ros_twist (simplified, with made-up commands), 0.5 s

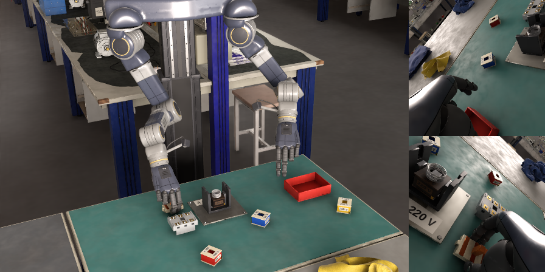R 515 -144 15, 0 0 -100, 98 18 0, 28, tips 15 22 124, 24 65 126, 6 66 125, -10 43 56, -22 42 51. L 495 227 101, 0 0 -100, -94 34 0, 96, tips 15 12 123, 24 -105 124, 6 -106 125, -10 -40 66, -22 -39 60. Base. Camera 1966 -331 975, -88 18 -44, 22 98 -3

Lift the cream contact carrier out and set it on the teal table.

right_twist: {linear: {x: 0.000, y: 0.000, z: 0.000}, angular: {x: 0.00, y: 0.00, z: 0.00}}
right_gripper: {position: 0.033}
right_thumb: {thumb_x: -0.006, thumb_y: -0.068, thumb_z: 0.020}
right_index: {index_x: 0.004, index_y: 0.039, index_z: 0.010}
right_middle: {middle_x: 0.001, middle_y: 0.035, middle_z: 0.013}
right_ring: {ring_x: 0.000, ring_y: 0.000, ring_z: 0.000}
right_little: {little_x: 0.000, little_y: 0.000, little_z: 0.000}
left_twist: {linear: {x: 0.000, y: 0.000, z: 0.000}, angular: {x: 0.00, y: 0.00, z: 0.00}}
left_gripper: {position: 0.096}
left_thumb: {thumb_x: 0.000, thumb_y: 0.000, thumb_z: 0.000}
left_index: {index_x: 0.000, index_y: 0.000, index_z: 0.000}
left_middle: {middle_x: 0.000, middle_y: 0.000, middle_z: 0.000}
left_ring: {ring_x: 0.000, ring_y: 0.000, ring_z: 0.000}
left_little: {little_x: 0.000, little_y: 0.000, little_z: 0.000}
cmd_vel: {linear: {x: 0.000, y: 0.000}, angular: {z: 0.000}}
